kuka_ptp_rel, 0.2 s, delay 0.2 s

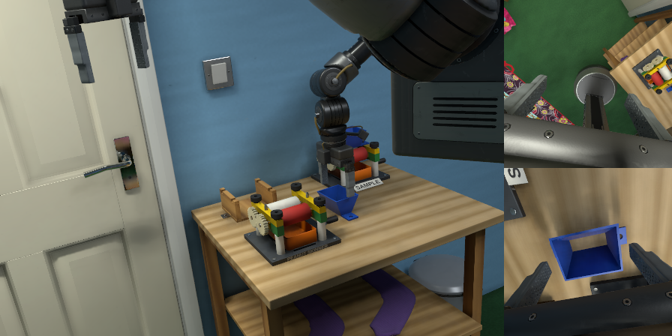R joints 77 48 -115 96 -56 -12 77, 459 -380 76, 0 0 -100, -85 53 0, 110. L joints 136 19 -128 88 -72 43 152, 555 226 518, 0 0 -100, 0 -100 0, 110. Torso joints 881. Base. Camera -55 778 611, 53 -78 -34, -84 -52 -12

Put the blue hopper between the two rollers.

R: PTP_REL {A1 -0.70, A2 -0.71, A3 -0.02, A4 -1.21, A5 0.20, A6 0.19, A7 -0.15}
L: PTP_REL {A1 -0.02, A2 0.05, A3 -0.01, A4 0.02, A5 0.02, A6 -0.03, A7 -0.01}
